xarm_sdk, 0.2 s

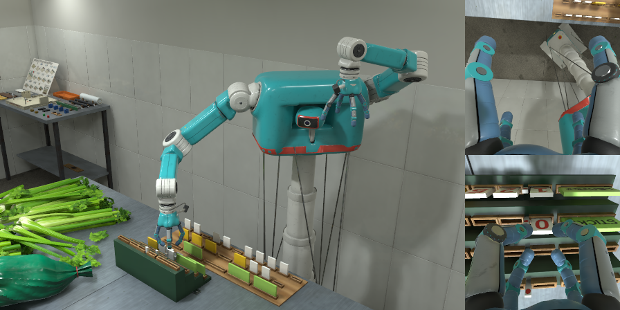R 291 -577 122, 8 2 -100, 100 -6 8, 37, tips 0 -25 123, 25 0 123, 0 25 123, -25 0 123. L 419 -2 621, 0 0 -100, 0 -100 0, 126, tips 0 73 123, 73 0 123, 0 -73 123, -73 0 123. Base. Camera 1857 -574 1063, -92 13 -36, 14 99 1
right.set_servo_cartesian([291.2, -576.6, 122.3, 175.7, -1.2, 86.5])
right.set_gripper_position(248)
right.move_thumb(0.0, -25.0, 122.6)
right.move_index(24.9, 0.0, 123.0)
right.move_middle(0.0, 25.2, 122.7)
right.move_ring(-24.6, 0.0, 123.1)
left.set_servo_cartesian([418.6, -1.9, 621.0, 180.0, 0.1, 0.0])
left.set_gripper_position(850)
left.move_thumb(0.0, 72.7, 123.1)
left.move_index(72.8, 0.0, 123.1)
left.move_middle(0.0, -72.8, 123.1)
left.move_ring(-72.8, 0.0, 123.1)
base.move(0.0, 0.0, 0.0)

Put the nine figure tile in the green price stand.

right.set_servo_cartesian([299.3, -554.2, 148.1, 176.0, -1.3, 86.5])
right.set_gripper_position(256)
right.move_thumb(0.0, -25.4, 122.6)
right.move_index(26.0, 0.0, 123.0)
right.move_middle(0.0, 26.1, 122.7)
right.move_ring(-25.4, 0.0, 123.1)
left.set_servo_cartesian([418.9, -1.9, 620.9, 180.0, 0.1, 0.0])
